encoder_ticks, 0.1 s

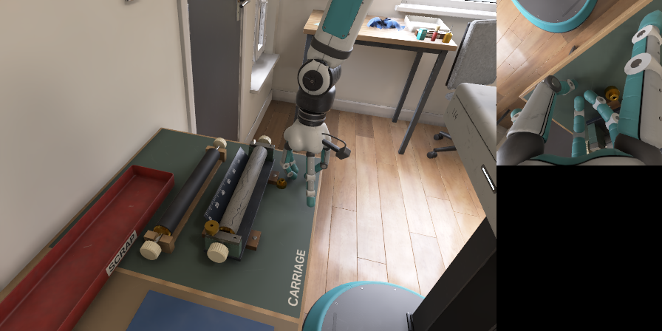R joints 15 36 132 -1 12 -15, 412 -95 17, 0 0 -100, 100 1 0, 18, tips 0 -17 147, 110 -36 132, 10 14 147, -10 14 146, -108 -35 133. Torso joints 727. Base. Camera 395 515 495, 19 -77 -61, -96 -27 4
2219,2460,3547,2041,2182,1876,18,0,-17,147,110,-36,132,10,14,147,-10,14,146,-108,-35,133,727,0,0,2048

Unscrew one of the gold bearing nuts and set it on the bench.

2217,2435,3553,2041,2200,1878,21,0,-19,147,113,-37,128,11,15,147,-10,14,146,-114,-37,127,727,0,0,2048
